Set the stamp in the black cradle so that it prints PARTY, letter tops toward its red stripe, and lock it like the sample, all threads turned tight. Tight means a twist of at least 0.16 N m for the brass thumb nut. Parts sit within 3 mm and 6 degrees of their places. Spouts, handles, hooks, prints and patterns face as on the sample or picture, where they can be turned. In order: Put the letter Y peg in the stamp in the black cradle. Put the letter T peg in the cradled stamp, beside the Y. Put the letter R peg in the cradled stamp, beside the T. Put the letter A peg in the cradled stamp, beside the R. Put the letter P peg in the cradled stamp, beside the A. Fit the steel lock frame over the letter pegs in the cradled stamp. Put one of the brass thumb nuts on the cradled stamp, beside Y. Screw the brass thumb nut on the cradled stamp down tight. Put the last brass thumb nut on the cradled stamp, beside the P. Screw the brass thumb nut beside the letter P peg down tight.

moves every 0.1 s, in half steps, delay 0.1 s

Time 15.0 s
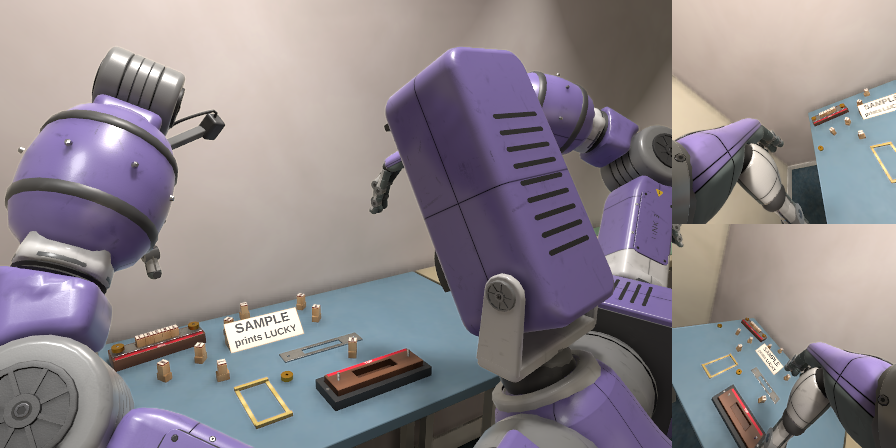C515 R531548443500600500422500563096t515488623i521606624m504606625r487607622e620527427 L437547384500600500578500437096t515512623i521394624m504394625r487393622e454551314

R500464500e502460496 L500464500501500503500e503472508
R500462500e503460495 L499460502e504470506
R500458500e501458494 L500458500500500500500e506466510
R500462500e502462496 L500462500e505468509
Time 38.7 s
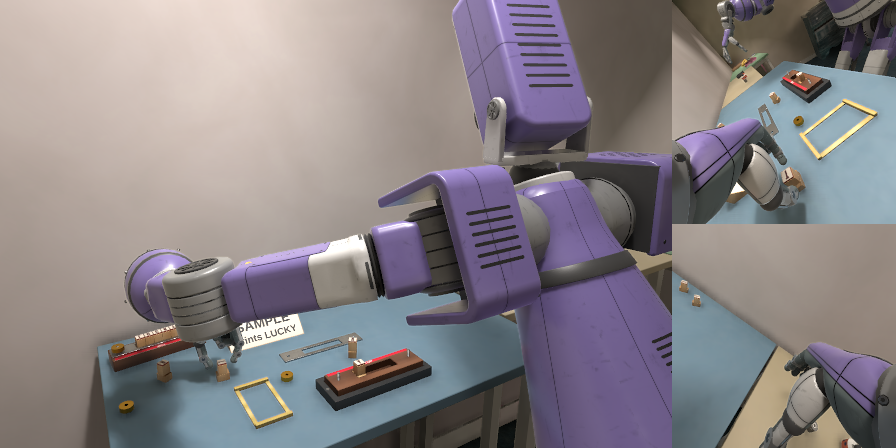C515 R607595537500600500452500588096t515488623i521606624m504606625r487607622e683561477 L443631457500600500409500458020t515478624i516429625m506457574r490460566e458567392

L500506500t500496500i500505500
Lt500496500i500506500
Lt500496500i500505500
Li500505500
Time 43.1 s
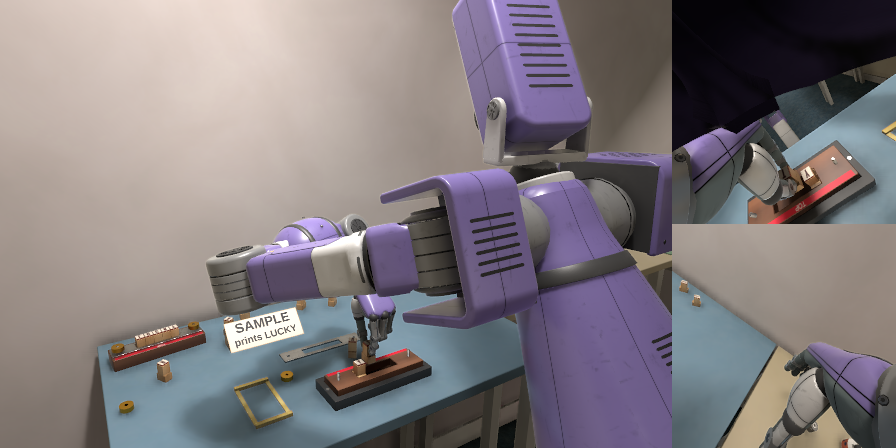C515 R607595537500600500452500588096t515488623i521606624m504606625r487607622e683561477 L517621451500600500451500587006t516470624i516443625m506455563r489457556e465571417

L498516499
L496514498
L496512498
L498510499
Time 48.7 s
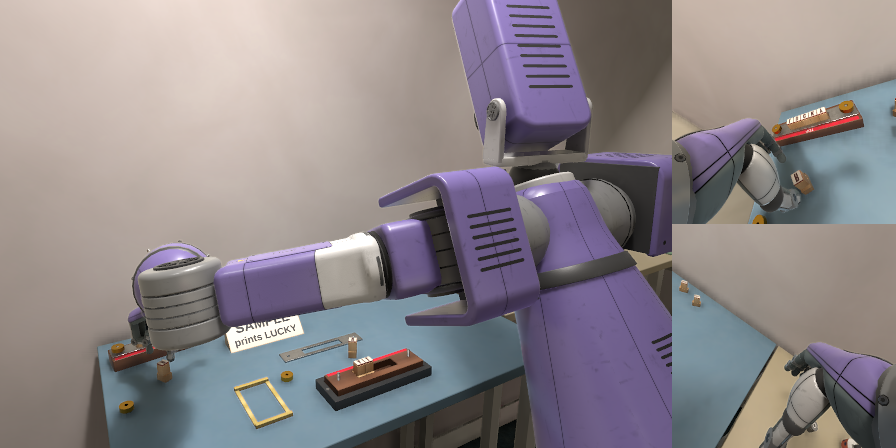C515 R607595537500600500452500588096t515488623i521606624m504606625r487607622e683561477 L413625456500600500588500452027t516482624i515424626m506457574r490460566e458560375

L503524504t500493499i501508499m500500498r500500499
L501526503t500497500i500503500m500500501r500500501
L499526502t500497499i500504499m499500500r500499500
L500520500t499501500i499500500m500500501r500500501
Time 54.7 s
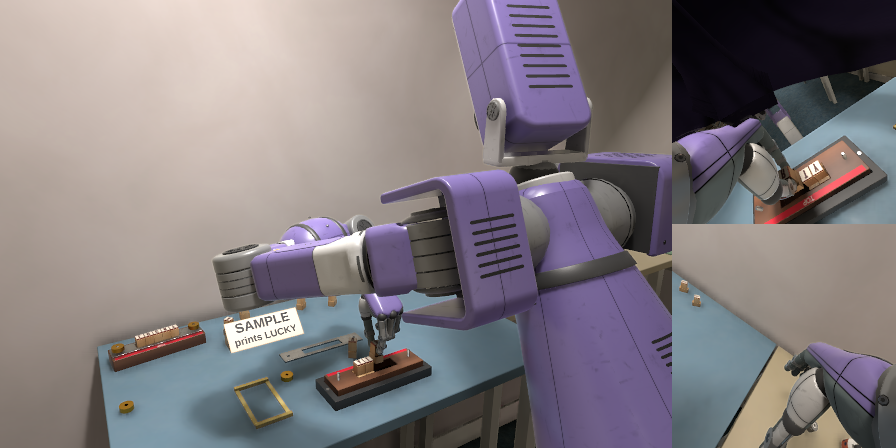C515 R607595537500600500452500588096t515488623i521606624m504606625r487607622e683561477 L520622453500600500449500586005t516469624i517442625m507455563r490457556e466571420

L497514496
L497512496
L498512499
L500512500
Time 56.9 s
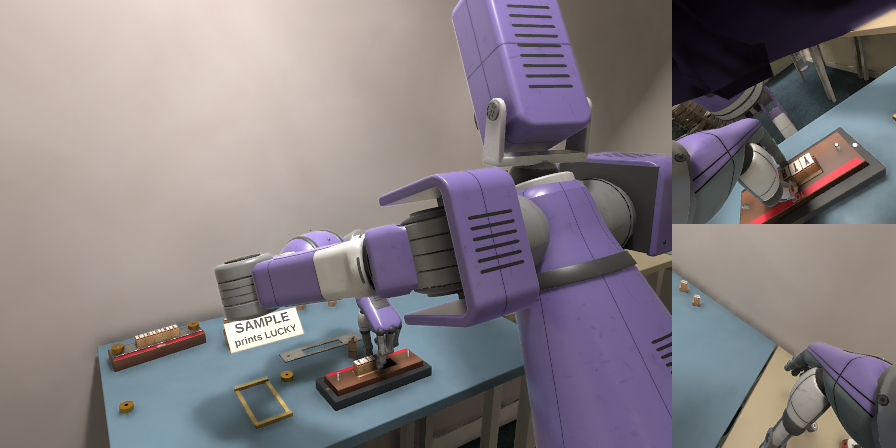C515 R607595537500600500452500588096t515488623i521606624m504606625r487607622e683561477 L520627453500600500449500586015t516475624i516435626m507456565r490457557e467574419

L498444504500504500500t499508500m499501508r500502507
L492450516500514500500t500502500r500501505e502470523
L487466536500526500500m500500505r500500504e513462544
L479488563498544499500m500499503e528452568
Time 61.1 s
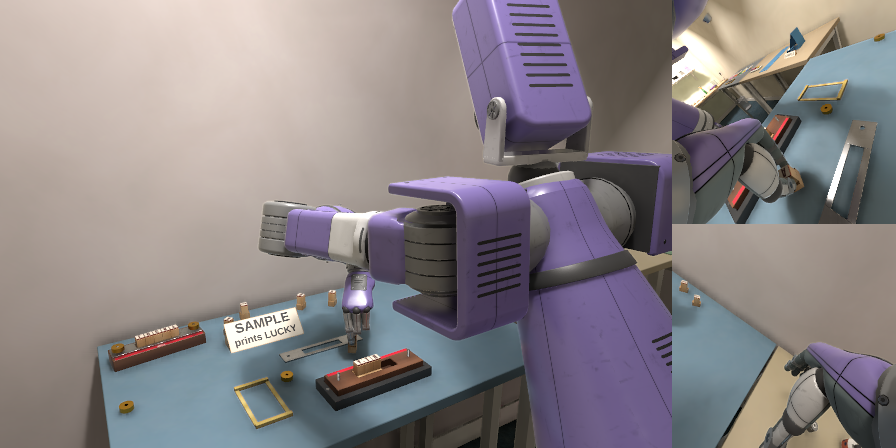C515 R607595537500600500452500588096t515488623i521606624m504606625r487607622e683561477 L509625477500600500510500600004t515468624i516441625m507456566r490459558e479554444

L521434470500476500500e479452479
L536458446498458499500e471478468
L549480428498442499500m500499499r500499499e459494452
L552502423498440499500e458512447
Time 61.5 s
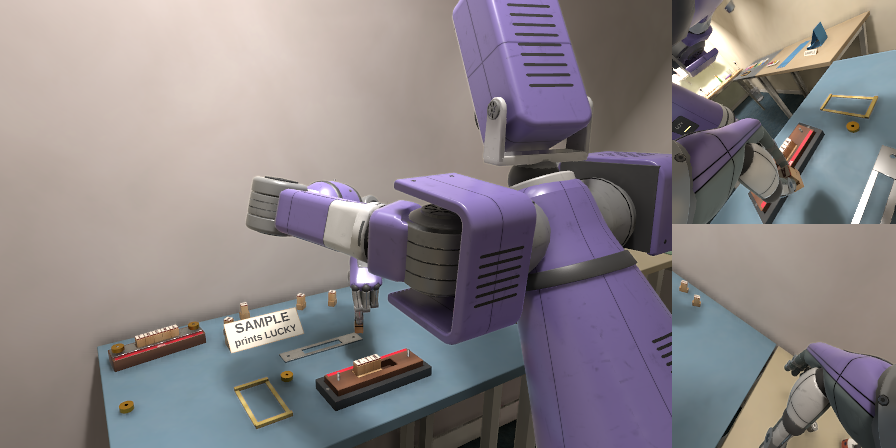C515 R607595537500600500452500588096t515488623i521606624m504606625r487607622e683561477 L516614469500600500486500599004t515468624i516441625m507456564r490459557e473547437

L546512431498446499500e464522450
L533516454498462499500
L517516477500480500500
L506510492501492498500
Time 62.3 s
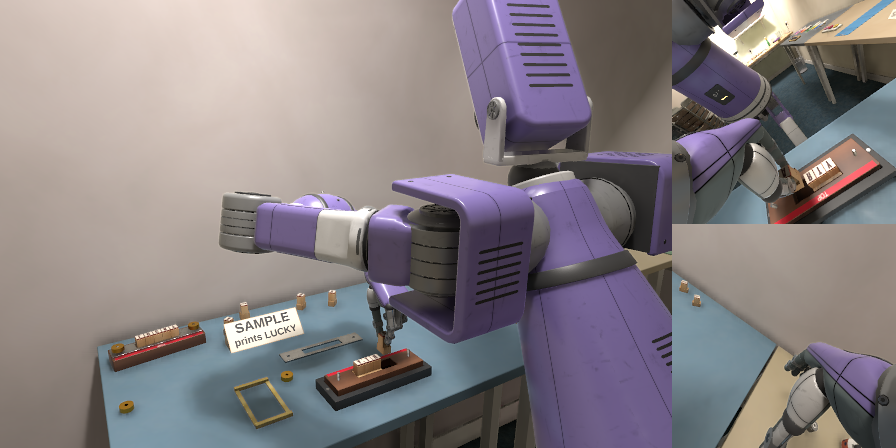C515 R607595537500600500452500588096t515488623i521606624m504606625r487607622e683561477 L525617455500600500451500587005t515468624i516441625m507455563r490458556e467551428

L499506502500498500500
L501514503500496500500
L502520501500496500500
L500522500
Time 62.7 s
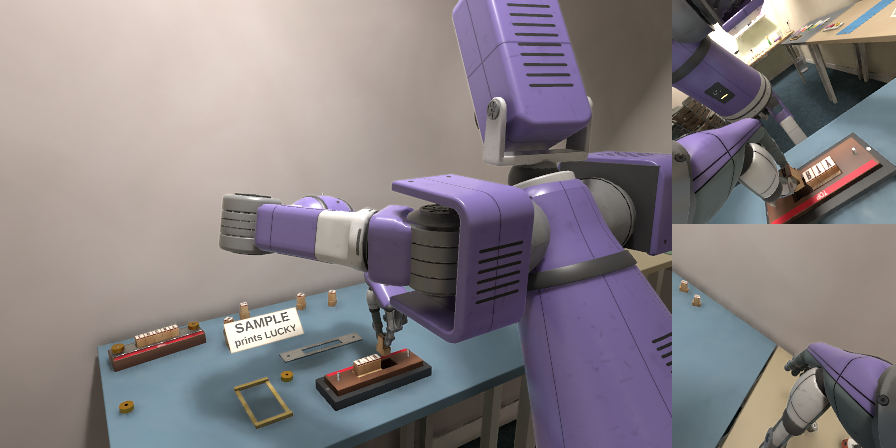C515 R607595537500600500452500588096t515488623i521606624m504606625r487607622e683561477 L525619456500600500450500586005t516468624i516441625m507455563r490457556e467552429

L498520499
L496516498
L496514498
L498512499
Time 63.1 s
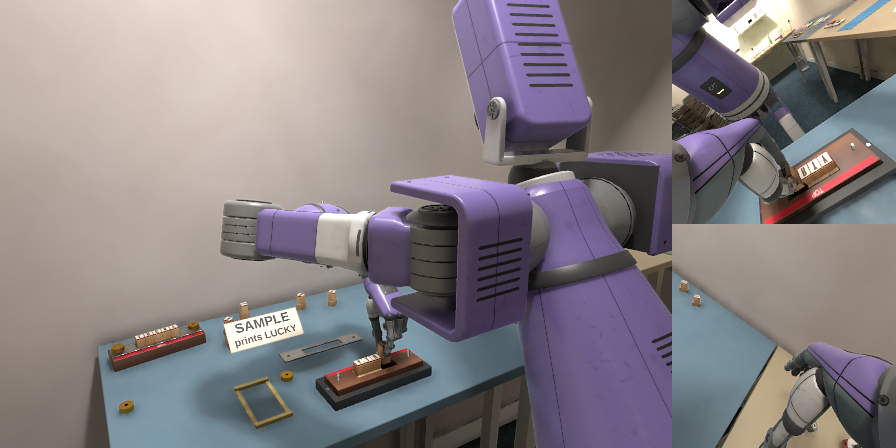C515 R607595537500600500452500588096t515488623i521606624m504606625r487607622e683561477 L524622456500600500449500586005t516468624i516441625m507455563r490457556e467554428

L498512499
L500512500
L500512500
L500512500
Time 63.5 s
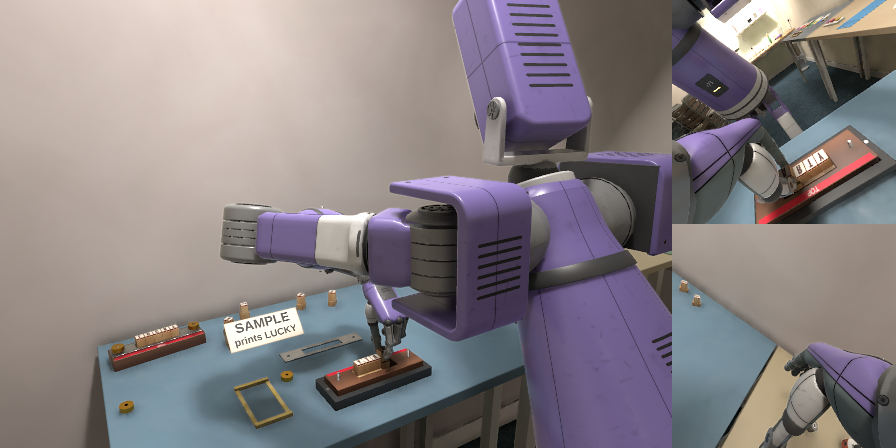C515 R607595537500600500452500588096t515488623i521606624m504606625r487607622e683561477 L524625455500600500449500586005t516468624i516441625m507455563r490457556e467556428

L500512500
L500512500
L500508500
L500504500
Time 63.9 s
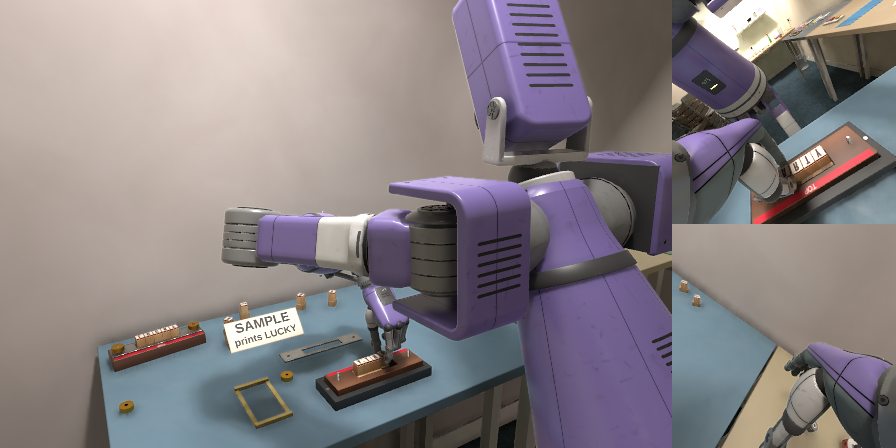C515 R607595537500600500452500588096t515488623i521606624m504606625r487607622e683561477 L524628455500600500449500586005t516468624i516441625m507455563r490457556e468557428

L500502500
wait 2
L500502500t501494498i500505498
Lt500499500i500501500
Lt500501500i500499500
L500502500t500502500i500498500
Lt500502500i500498500e501494503
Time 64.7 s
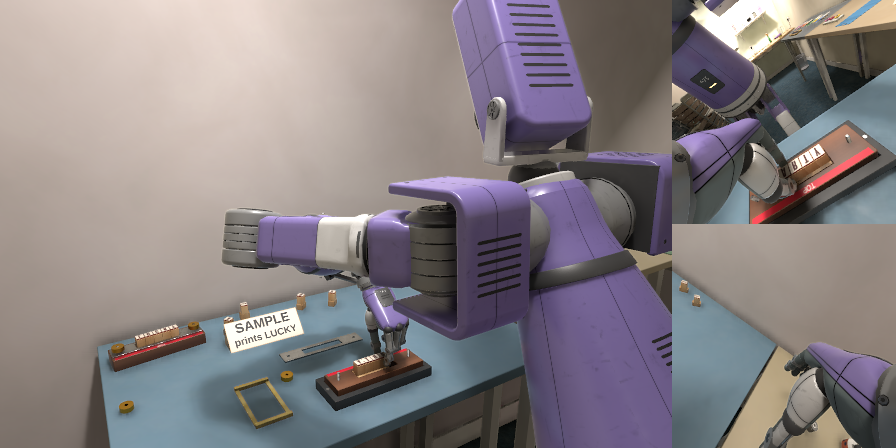C515 R607595537500600500452500588096t515488623i521606624m504606625r487607622e683561477 L524628455500600500449500586007t516469624i516439626m507455563r490457556e468558428

L500500500t500499500i500501500
L500490500t500504500i500495500m500500501r500501501
L500478500t500510500i500489500m500502504r500502505
L499458502t499512500i499487500m500501507r500501505
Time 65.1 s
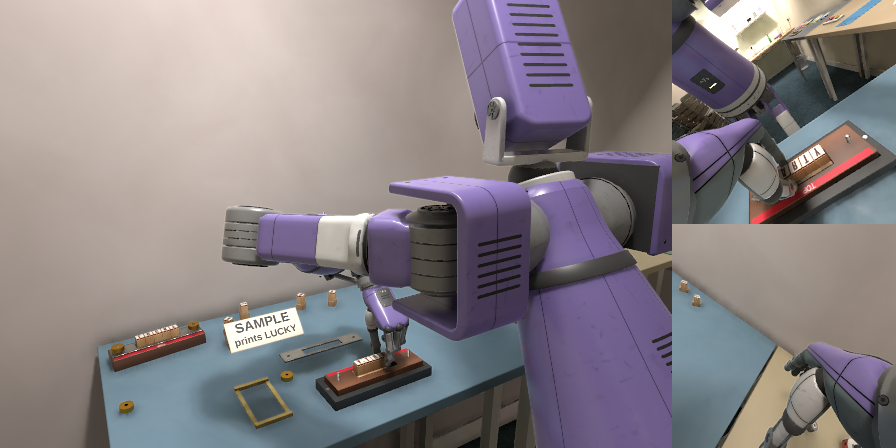C515 R607595537500600500452500588096t515488623i521606624m504606625r487607622e683561477 L524627455500600500449500586011t516472624i516436626m507455563r490457556e468556428

L500444504500496500500r500501505
L493452519500484500500m500500506r500501505
L486466540498470499500i500498500m500500505r500501505e497480496
L479484568498450499500i500499500e501488503
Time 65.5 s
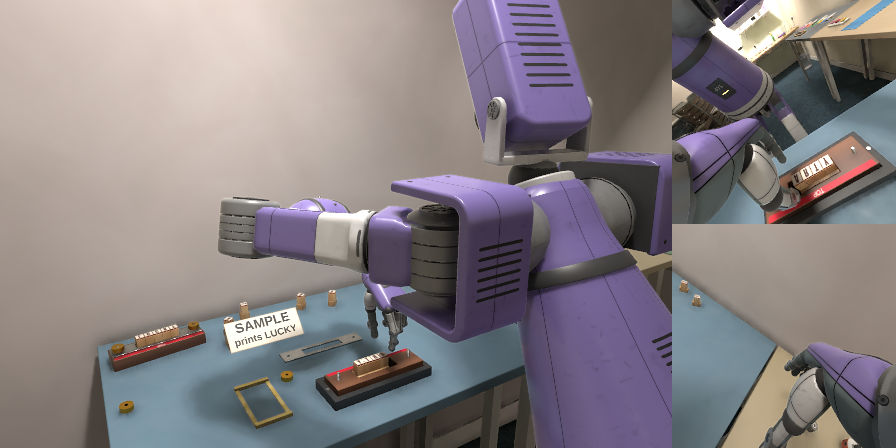C515 R607595537500600500452500588096t515488623i521606624m504606625r487607622e683561477 L523617458500600501442500582026t515482624i515425626m507457571r490459563e466551427

L473496591500432500500e501500503
L468500602500422500500e500506500
L464500609500416500500e504506506
L464500609502416501500e506504510
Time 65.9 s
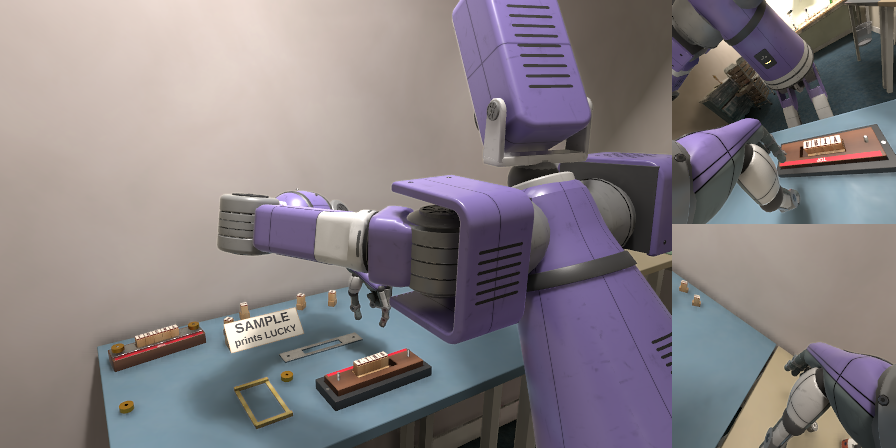C515 R607595537500600500452500588096t515488623i521606624m504606625r487607622e683561477 L517616479501600499409501541027t515482624i515424626m507456574r490459566e467551428

L465502612501416503500e509502513
L465502612502414501500e511500519
L467504608502416501500e513500519
L463510611502414501500e519498526
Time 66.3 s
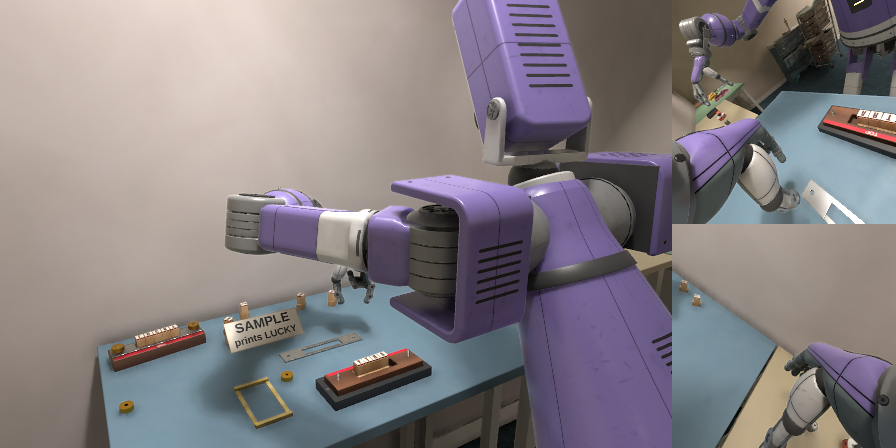C515 R607595537500600500452500588096t515488623i521606624m504606625r487607622e683561477 L509616503500600499402500478027t515482624i515424626m507456574r490459566e470552432

L465520612502414501500e526500534
L466522610502416501500e533500542
L466528610501418503500e546500548
L469528598503426504500e550502552
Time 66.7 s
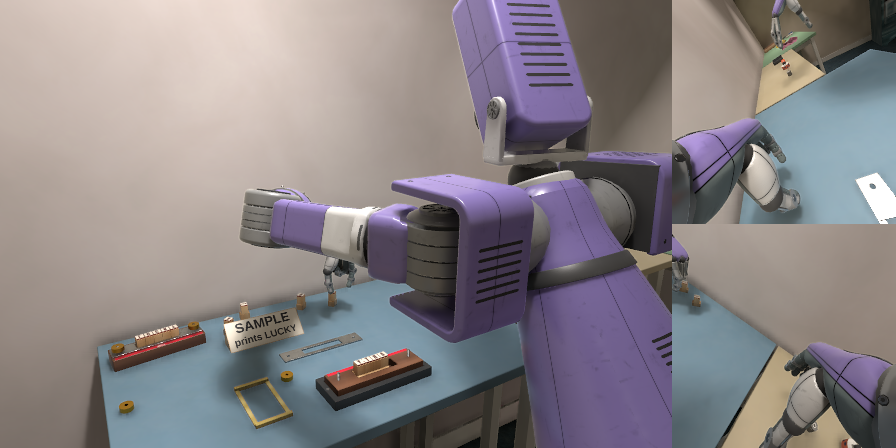C515 R607595537500600500452500588096t515488623i521606624m504606625r487607622e683561477 L501620527501600499435500424027t515482624i515424626m507456574r490459566e478552442

L476522579504440502500e549502545
L484516552504460502500
L493508525501480503500
L498506510
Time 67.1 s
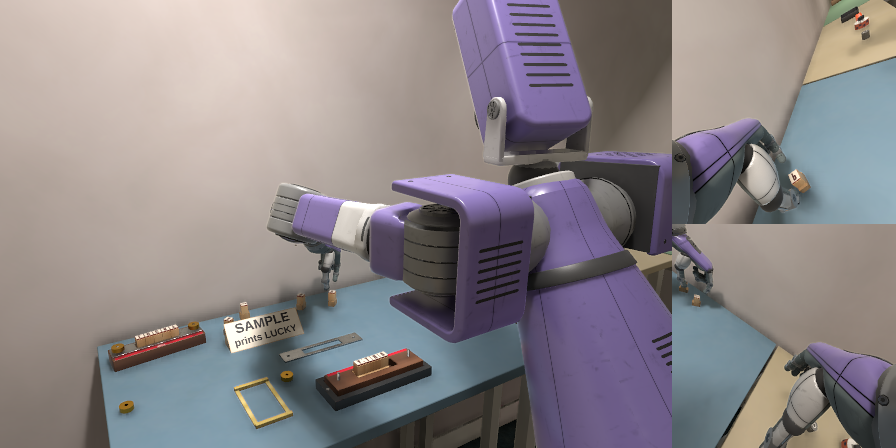C515 R607595537500600500452500588096t515488623i521606624m504606625r487607622e683561477 L496623542501600500468500405027t515482624i515424626m507456574r490459566e486553450

L499502502502498501500
hold
L500500500
hold
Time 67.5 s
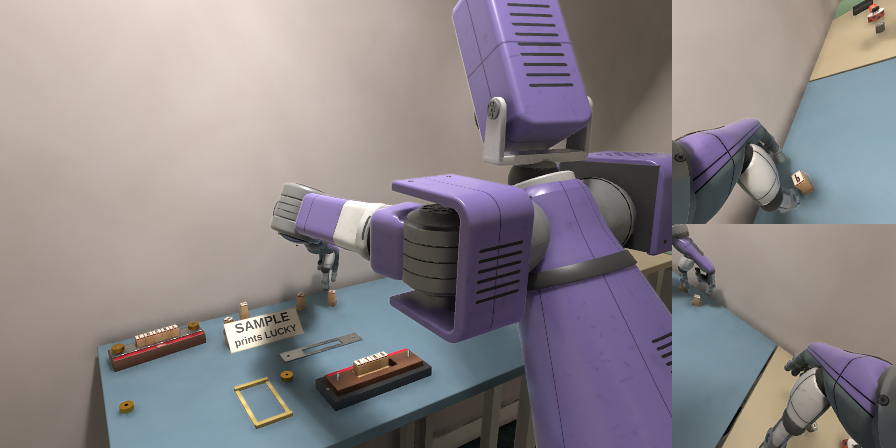C515 R607595537500600500452500588096t515488623i521606624m504606625r487607622e683561477 L496624542500600500470500405027t515482624i515424626m507456574r490459566e486553450

L504506500
L505512498t500497500i500503500
L506518496
L505524498t501492499i501508499m500500498r500500499
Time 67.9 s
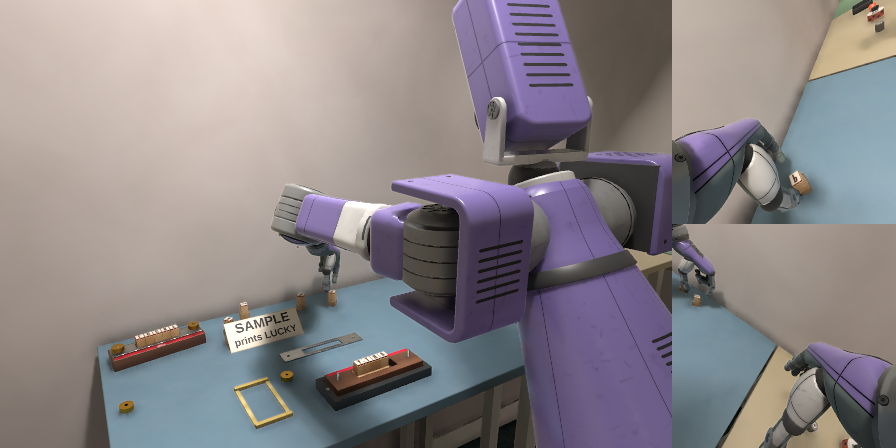C515 R607595537500600500452500588096t515488623i521606624m504606625r487607622e683561477 L497625542500600500470500405025t515481624i515426626m507456574r490459566e486553450

L503528499t500499500i500501500m499500500r500501500
L502526501t500496499i500505499
L500520500t499500500i499501500m500500501r500500501
L500514500t500497500i500504500
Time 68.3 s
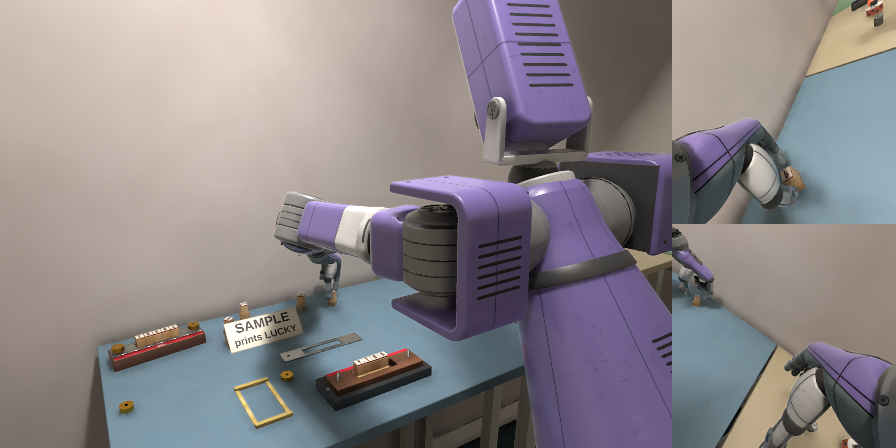C515 R607595537500600500452500588096t515488623i521606624m504606625r487607622e683561477 L498632542500600500470500405017t515476624i516431625m506457574r490460566e488558450

Lt500497501
Li500504500
Lt500496500i500504500
Lt500495500i500504500
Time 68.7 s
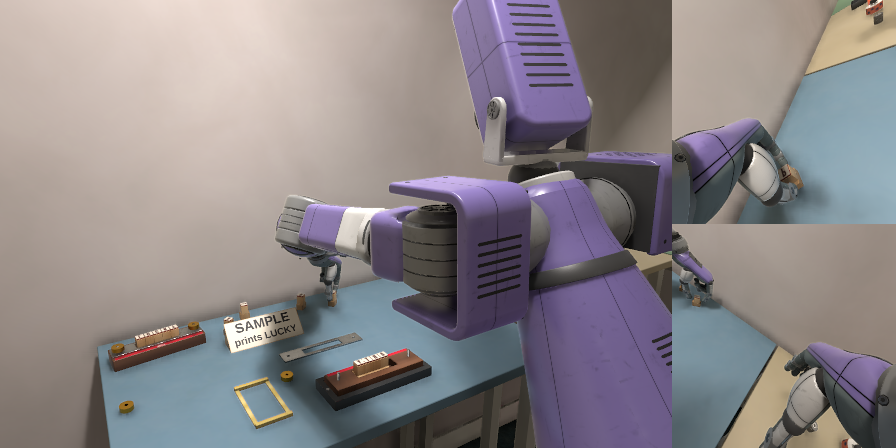C515 R607595537500600500452500588096t515488623i521606624m504606625r487607622e683561477 L497632542500600500470500405013t515473625i516435625m506457574r490460566e488558450

Lt500495500i500504500
Lt500496500i500504500
Lt500495500i500505500
Lt500495500i500505500
Lt500497499i500503499
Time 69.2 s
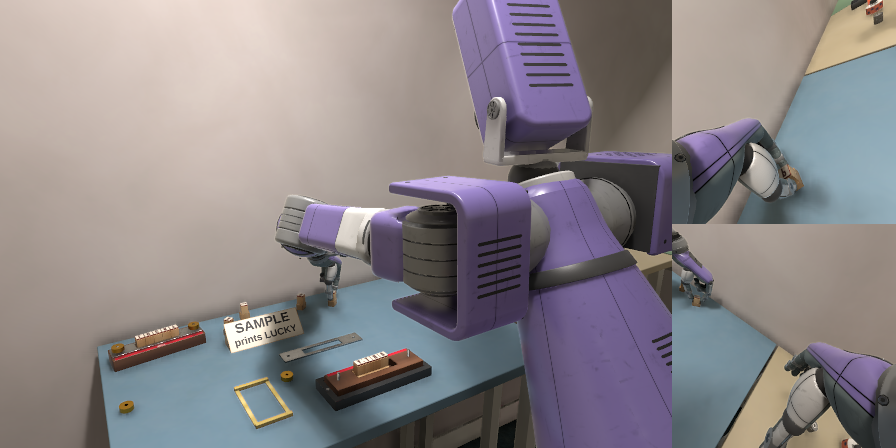C515 R607595537500600500452500588096t515488623i521606624m504606625r487607622e683561477 L497632542500600500470500405005t515468625i515439626m506457574r490460566e488558450

Lt500493497i501507497m500500498r500500498
Lt501488496i502511496m500500497r500500497
hold
Lm500500497r500500497
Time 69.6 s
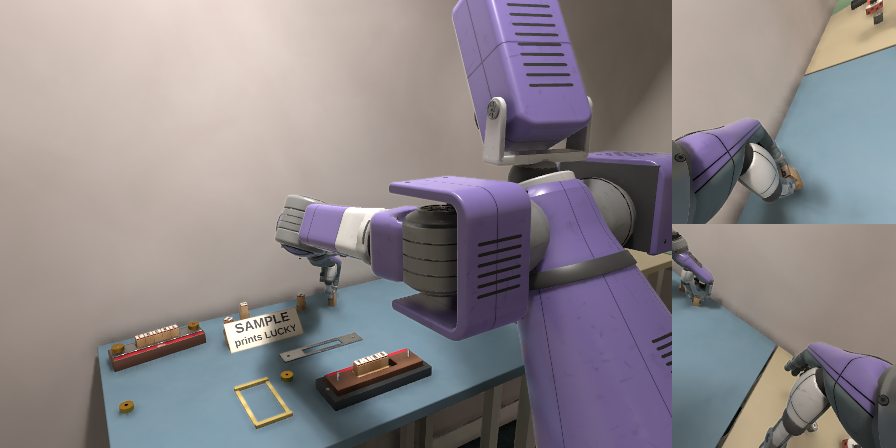C515 R607595537500600500452500588096t515488623i521606624m504606625r487607622e683561477 L497632542500600500470500405004t515467624i516440625m507456571r490460564e488558450

Lm500500497r500500497
Lm500500497
L500492500m500500497r500500497
L500480500
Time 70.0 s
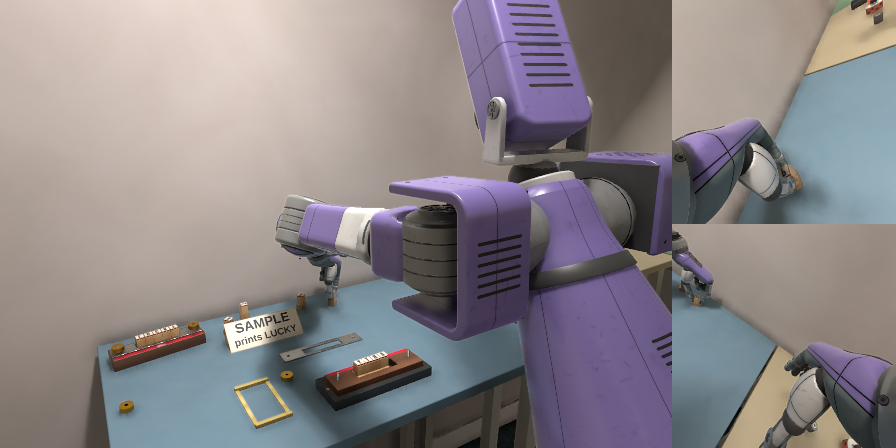C515 R607595537500600500452500588096t515488623i521606624m504606625r487607622e683561477 L498632542500600500470500405004t515467624i516440625m507456568r490460561e488558450

L500458500m500500497r500499497
L502436496500502500500
L506430483498512499500m500500497r500499498e478450485
L512432466498526499500
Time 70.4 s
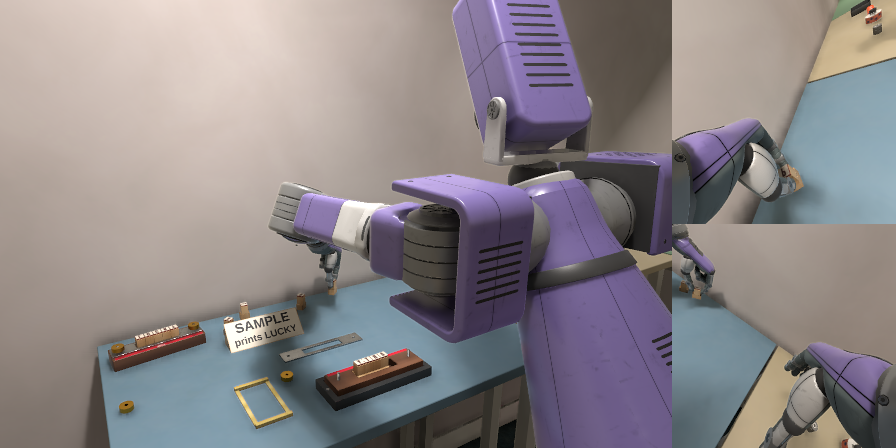C515 R607595537500600500452500588096t515488623i521606624m504606625r487607622e683561477 L498619540500600500466500406004t515467624i516440625m507456565r490458558e484549448

L522456440500548500500m500499498r500499498
L530478417500568500500
L535494402498578499500e459514456
L539498393498586499500e466514460
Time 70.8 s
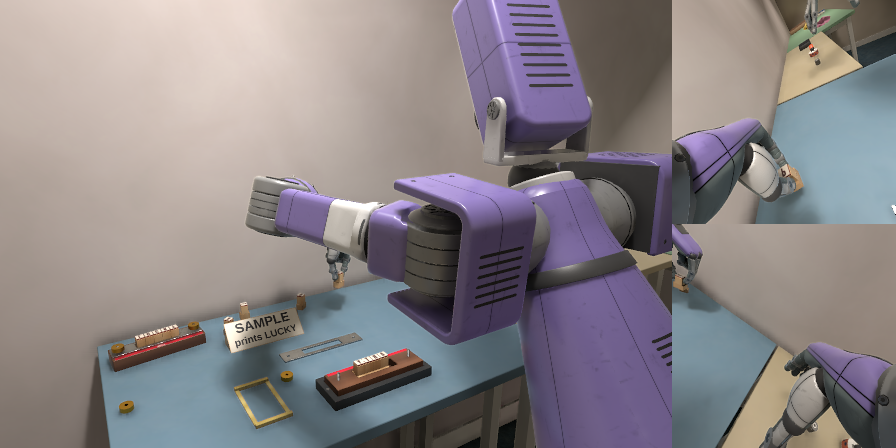C515 R607595537500600500452500588096t515488623i521606624m504606625r487607622e683561477 L504613524499600500428500430004t515467624i516440625m507455563r490458556e474548438

L543500390499588497500e473516468
L542502392499588497500e481512474
L541502389498590499500
L540502391498590499500
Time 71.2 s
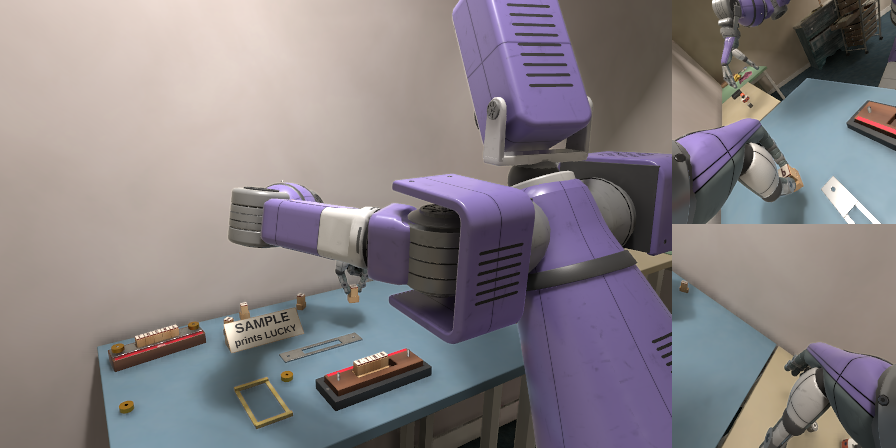C515 R607595537500600500452500588096t515488623i521606624m504606625r487607622e683561477 L513613500500600501401500489004t515467624i516440625m507455563r490458556e469550432

L540506391498590499500e494506493
L539508393498588499500e497498496
L540510391497588501500e504500506
L539512393497586501500e506502510
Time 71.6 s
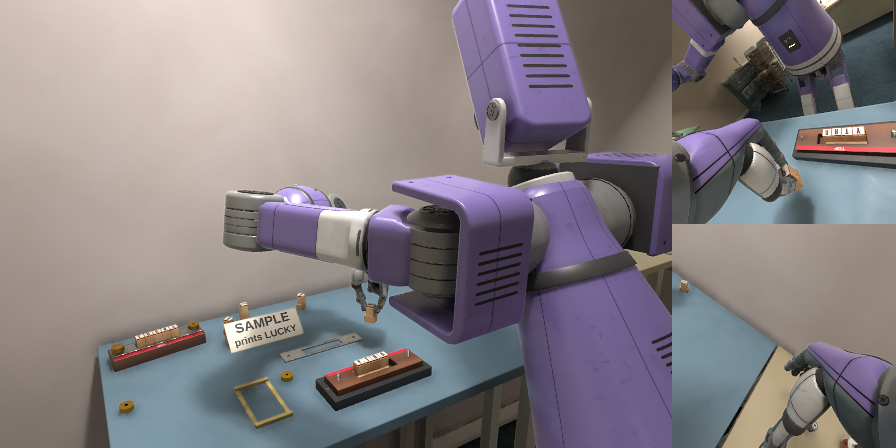C515 R607595537500600500452500588096t515488623i521606624m504606625r487607622e683561477 L522614476500600501415499553004t515467624i516440625m507455563r490458556e468550430

L536514404496578500500e506504510
L529510423498562499500e506504510
L519506451498540499500e506502510
L510504474498522499500
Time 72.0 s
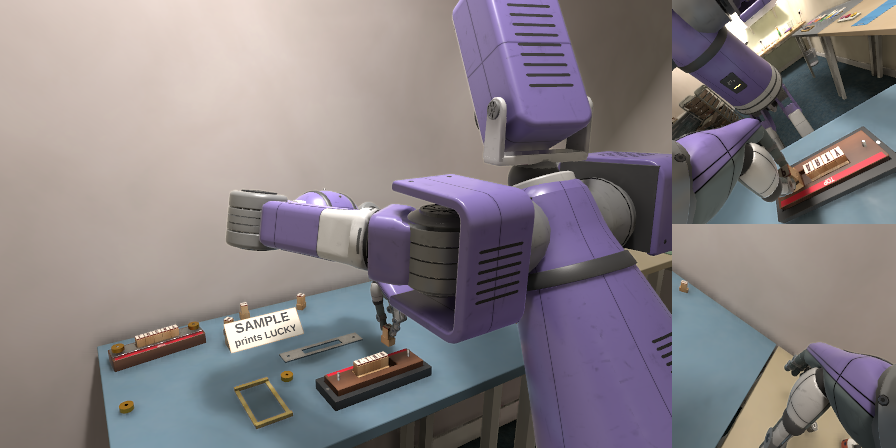C515 R607595537500600500452500588096t515488623i521606624m504606625r487607622e683561477 L528616459500600501448499585004t515467624i516440625m507455563r490458556e469551432

L504502491
hold
hold
L500508500
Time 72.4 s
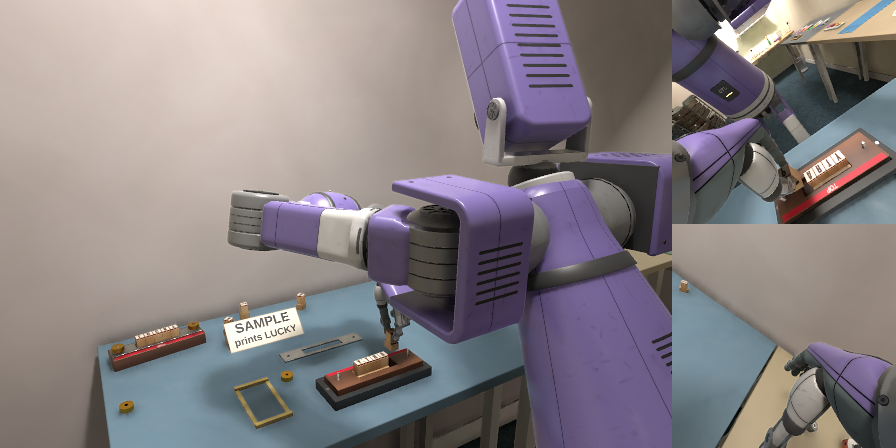C515 R607595537500600500452500588096t515488623i521606624m504606625r487607622e683561477 L528616458500600500451500587004t515467624i516440625m507455563r490458556e470551432

L500514500500498500500
L500520500
L500522500500498500500
L498520499
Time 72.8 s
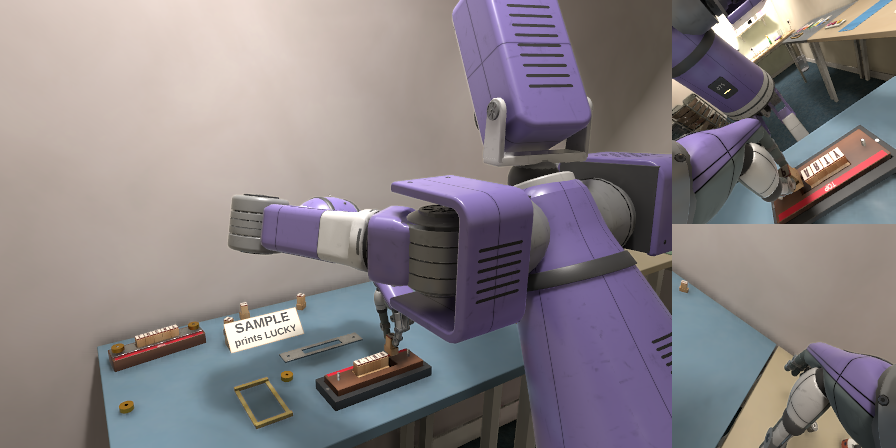C515 R607595537500600500452500588096t515488623i521606624m504606625r487607622e683561477 L528621458500600500450500587004t515467624i516440625m507455563r490458556e470553432

L496516498
L496514498
L498512499
L498510499
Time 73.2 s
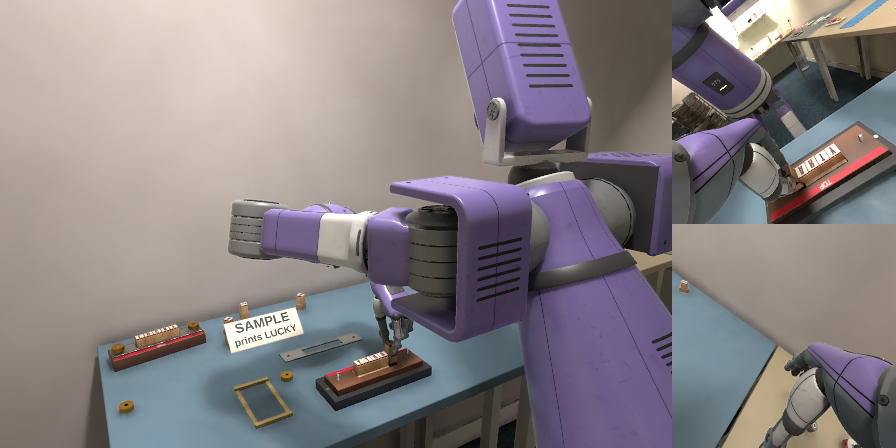C515 R607595537500600500452500588096t515488623i521606624m504606625r487607622e683561477 L528624458500600500450500586004t515467624i516440625m507455563r490458556e470555432

L500510500
L500512500
L500514500
L500514500
